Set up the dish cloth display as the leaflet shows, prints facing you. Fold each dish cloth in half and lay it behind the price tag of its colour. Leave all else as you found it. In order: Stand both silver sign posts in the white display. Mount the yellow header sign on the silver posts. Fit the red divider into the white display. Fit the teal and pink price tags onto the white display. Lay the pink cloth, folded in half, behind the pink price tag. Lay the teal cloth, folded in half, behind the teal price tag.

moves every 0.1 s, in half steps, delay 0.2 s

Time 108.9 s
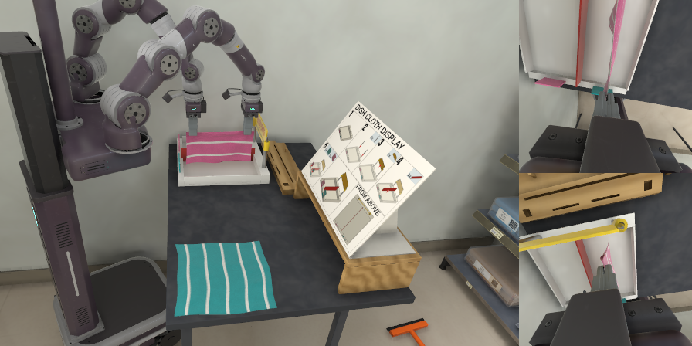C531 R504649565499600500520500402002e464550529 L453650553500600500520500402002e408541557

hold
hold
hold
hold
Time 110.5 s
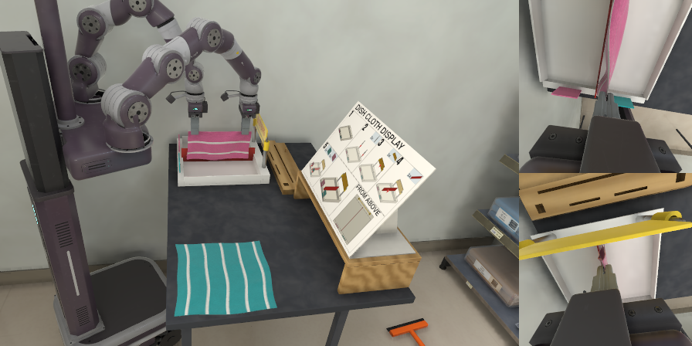C531 R501658583500600501520501402002e464561539 L452658572500600500520500402002e411544567

R485538566508500502500 L484538569508500502500
R490544559510500501500 L486542561510500501500
R489546550510500501500 L486546553510500501500
R490546544510500501500 L488548548510500501500
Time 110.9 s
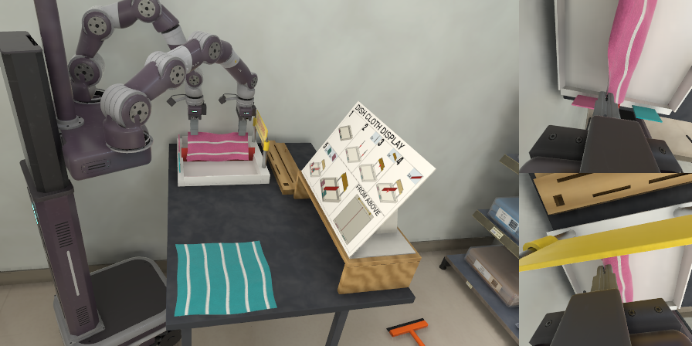C531 R498665596498600505520505402002e463570545 L449666585499600504520505402002e413548573

R491546541510500501500 L487548543510500501500
R489546540509500499500 L491546541510500501500
R490544537507500500500 L489546540507500500500
R492538533507500500500 L492540536507500500500
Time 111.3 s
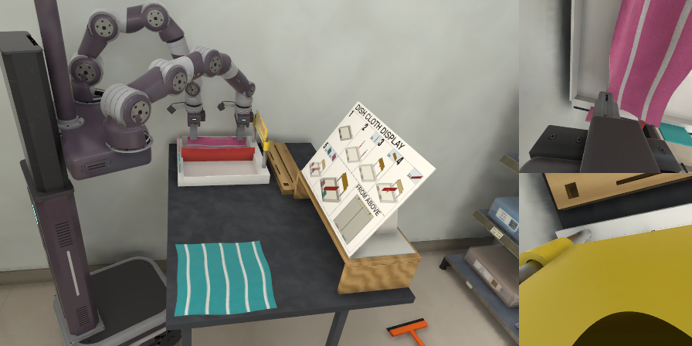C531 R496676606498599511519511403002e463582550 L446677595497599511520511403002e417556579

R494530528507500500500 L493532530507500500500
R494526525506500501500 L494526528507500500500
R493524523506500501500 L492524524
R495516515 L495516515503500501500
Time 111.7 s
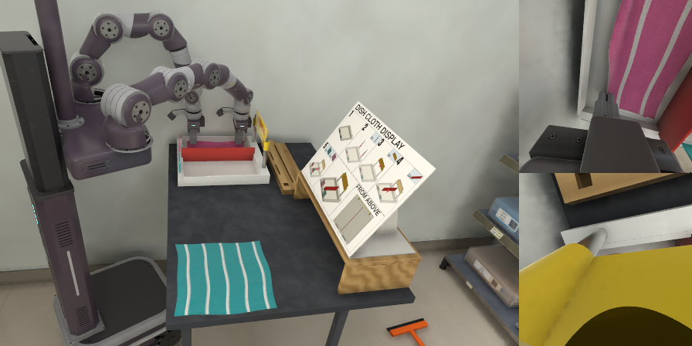C531 R495684613497599515519515403002e463593553 L445685603497599515520515403002e420564583

hold
hold
hold
hold
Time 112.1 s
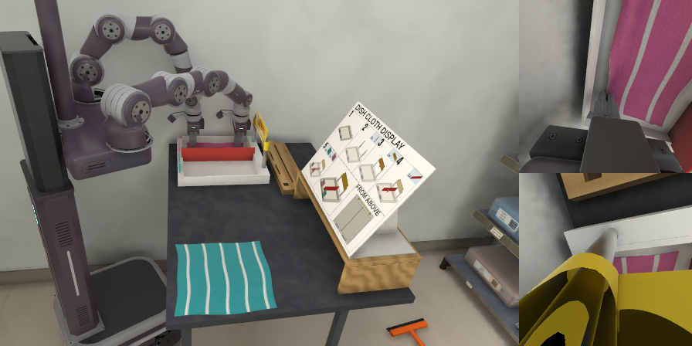C531 R494687616497599517519517403002e462600554 L444688606496599517520517404002e420567585

hold
R501498497
R501498494
R500498496
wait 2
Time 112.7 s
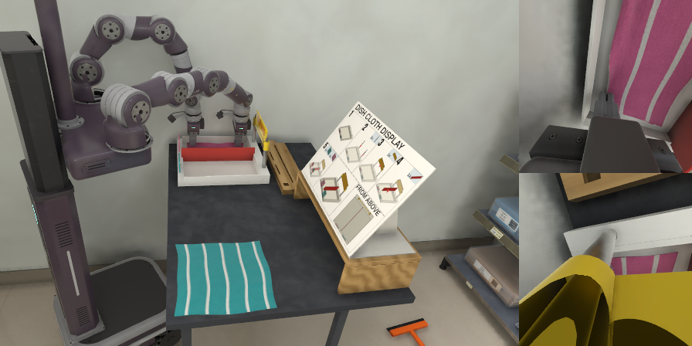C531 R494687615497599517519517403002e462600554 L444688606496599517520517404002e420567585

R499496498500498500518 L499496498502500499518
R499494498 L499494498
R499492498 L499492498500500500500
R499488498 L499490498
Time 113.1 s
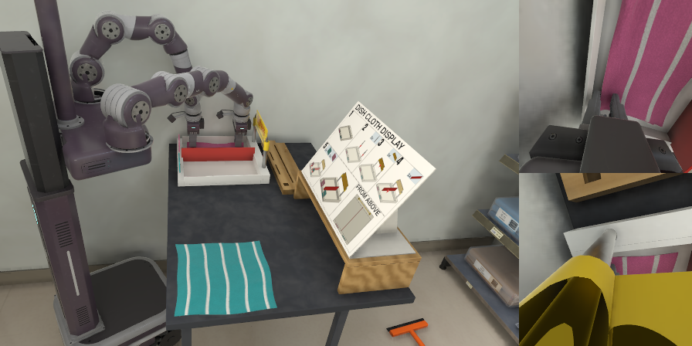C531 R494686615496599517520517404020e462600553 L444688606497598517520518404020e420567585

R498476497 L499476498
R500458496 L498458497
R500434493 L499436491
R502418485 L501420483
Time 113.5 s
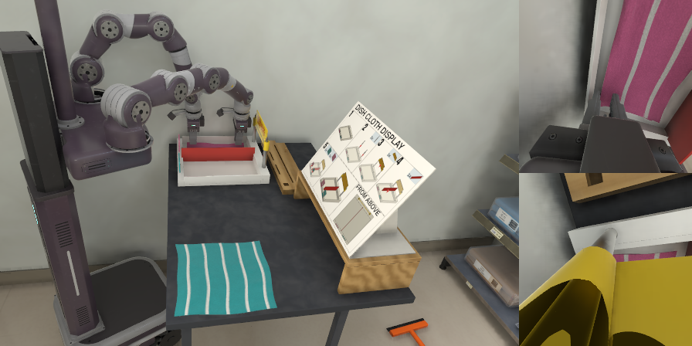C531 R495681615497599517520517404020e462595553 L444682605497598517520517404020e418563584

R506416468500502500500 L505416471500502500500
R511422450498506501500 L509422459498506501500
R519444424497518502500 L513444454497518502500
R524472402495530503500 L517470452495530503500
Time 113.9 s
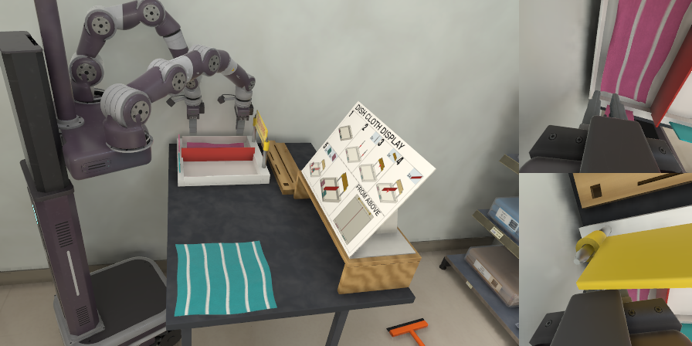C531 R496664609497598517518517403020e462576549 L446665600498599517518517403020e412550578

R525490392494534501500 L522486448495534503500
R525496390494534501500 L525494446495532503500
R524498388494532501500 L527498445497532502500
R521500387494532501500 L528498442496532500500
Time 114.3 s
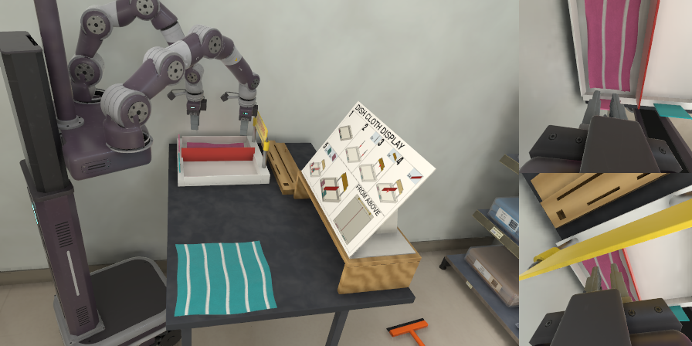C531 R501661590499599515498515401020e464564541 L450661591499599515498515401020e411547574

R519500387492534503500 L528498442494532501500
R518500390493534504500 L529498444495532503500
R516500391494532501500 L531498445496532500500
R515500392494532501500 L533498444496532500500
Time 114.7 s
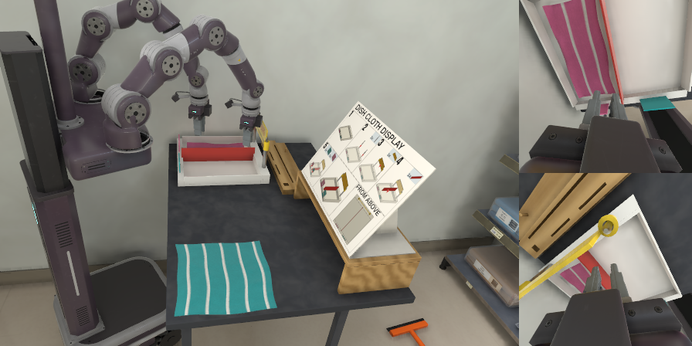C531 R505661566500599512473512404020e467555529 L456661578500599512473511404020e414548568

R512498391494532501500 L534498441494532501500
R510498392494532501500 L535500443494532501500
R508498393494534501500 L537500442496532500500
R507500394492534503500 L538498441496532500500
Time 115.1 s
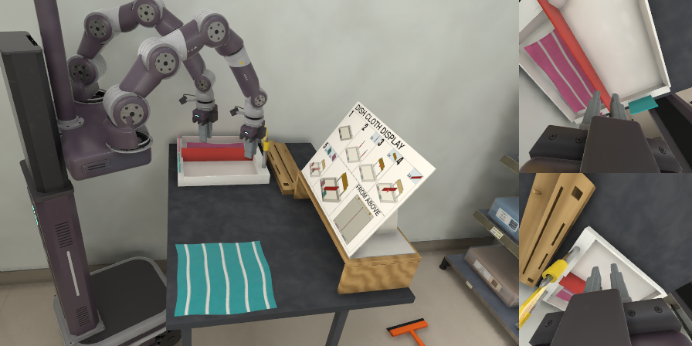C531 R509661540502600508449508415020e471549515 L465661564501600508448507415020e419551561

R505498395492532503500 L540498440494532501500
R506498397494532501500 L542500438494532501500
R504498398494532501500 L542502438496532500500
R503496399494534501500 L542500438496532500500
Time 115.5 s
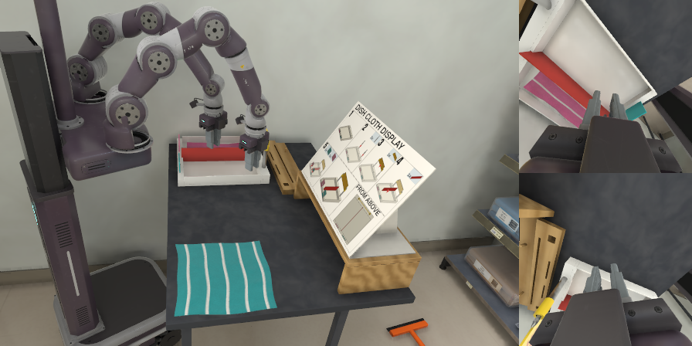C531 R510661520501600505432504427020e472547506 L473661553501600504431504428020e422554556

R501496400494534501500 L542500436494532501500
R500496410494530501500 L540500440496530500500
R498498444497518502500 L523500462497518499500
R497498481
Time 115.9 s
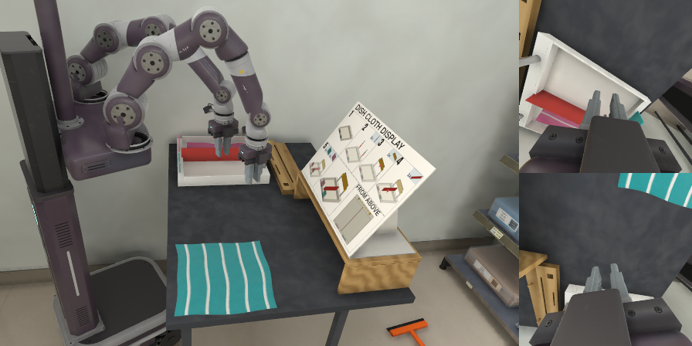C531 R511660498501600502416502446020e473545494 L482662539500600501415500447020e428561550

R499498498497502499500
R498498501497500499500
hold
hold
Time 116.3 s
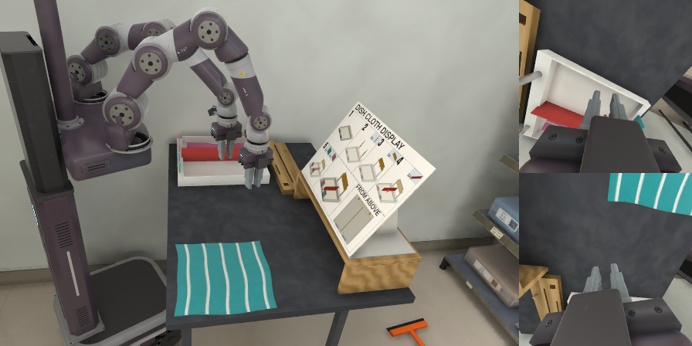C531 R511660493500600500413500451020e473545490 L484662535500600500413500451020e429564547

hold
hold
R497496502
hold
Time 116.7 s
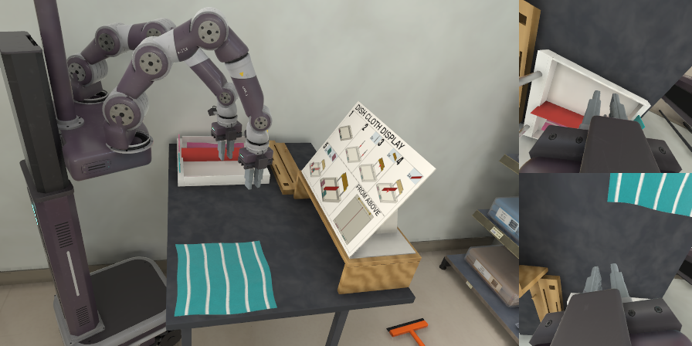C531 R511661493500600500413500451020e473545490 L484662535500600500413500451020e429564547

hold
hold
B499497496
B496487485
B491474469
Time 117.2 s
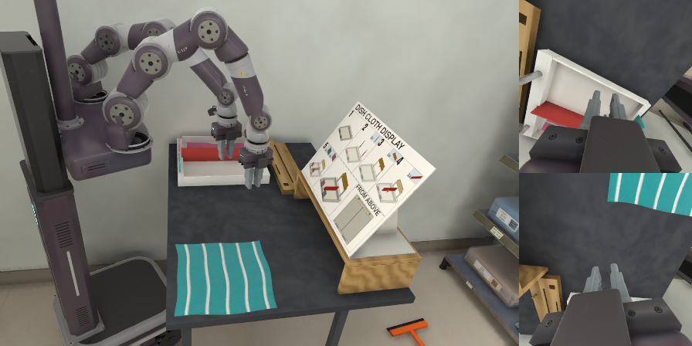C531 R511660493500600500413500451020e473545491 L484662535500600500413500451020e429564547

B487462454
B483453443
B481448436
B480447435
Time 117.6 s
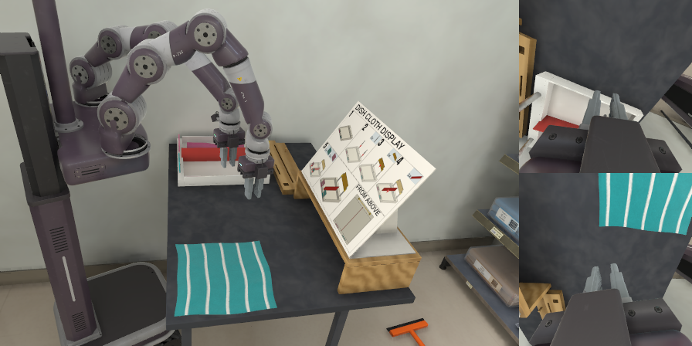C531 R512660467500600500408500460020e474545462 L490662512500600500408500461020e437564524

B482449438
B484456446
B488466458
B492478473
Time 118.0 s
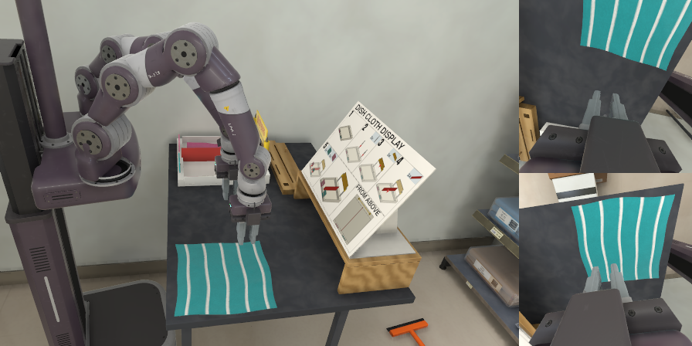C531 R507661423500600500403500477020e470545431 L493662471500600501403500477020e443564498

R498496508 B497491488
hold
hold
hold
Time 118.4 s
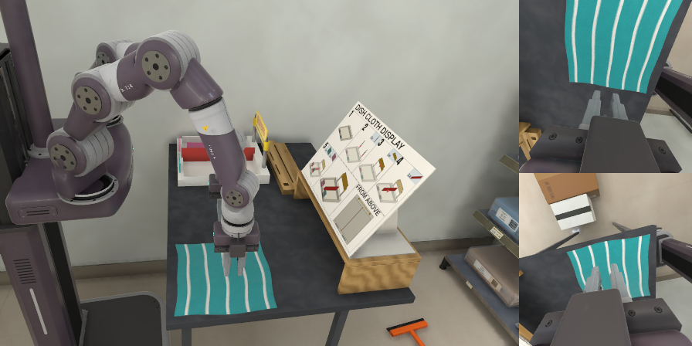C531 R502660401500600500401500485020e465544413 L492662450500600501401500486020e445563482

hold
hold
hold
hold
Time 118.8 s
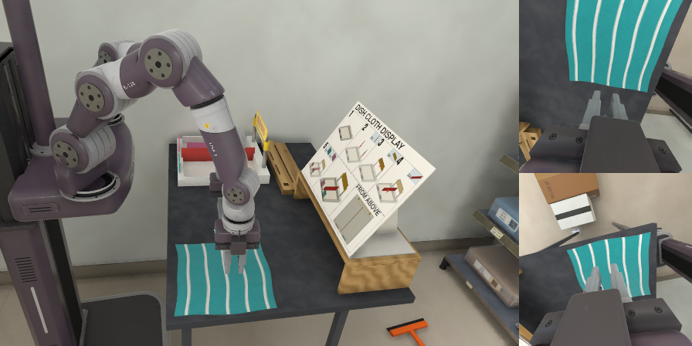C531 R502660402500600500401500485020e466545413 L492662451500600500401500486020e445564482

hold
hold
R494534499500500500520 L494534501500500500520
R489570497 L489570502
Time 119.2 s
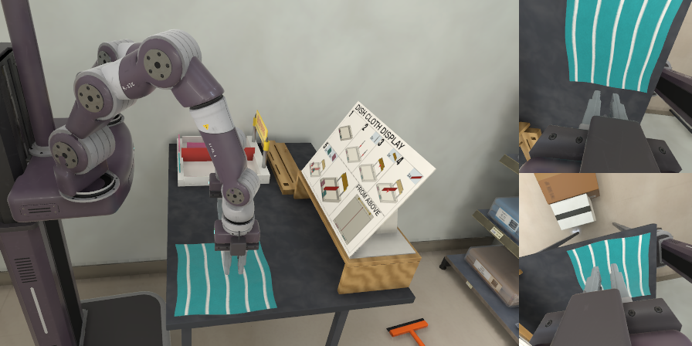C531 R502660402500600500401500485020e466545413 L492662451500600500401500486020e445564482

R489584497 L488586503500498500500
R490580499 L489582505
R491568501499498498500 L489568505
R491554501 L490552504
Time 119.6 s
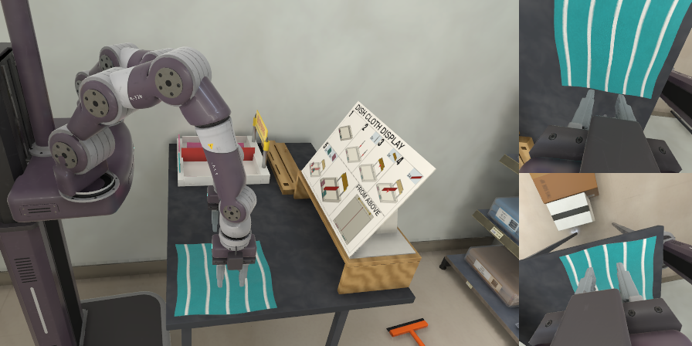C531 R501675401499600500401499485040e474556410 L491677451500600501401500485040e448574480

R496542500 L495540503
R496532500 L497534502
R498516501 L498520501
R498504501
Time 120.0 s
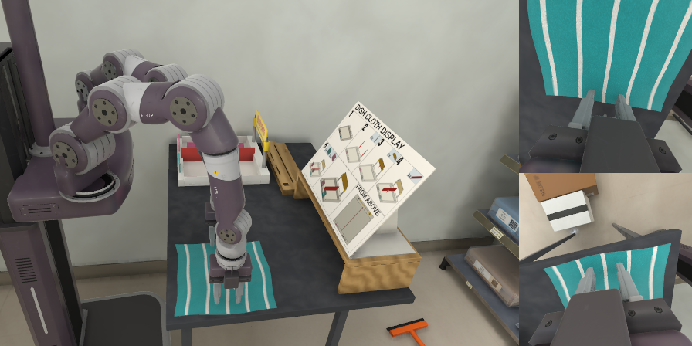C531 R500687401500600500401500484040e478565408 L489688452500600501401500485040e450581478

hold
hold
hold
hold
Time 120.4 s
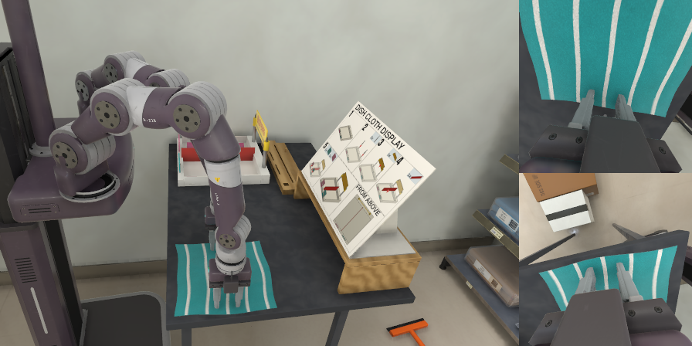C531 R500689401500600500401500484040e478565408 L489690452500600500401500485040e450582478

R498500501 L498502501
R498502501 L497504502
R498504501 L497504502
R497504502 L498506501
R497504502 L498506501
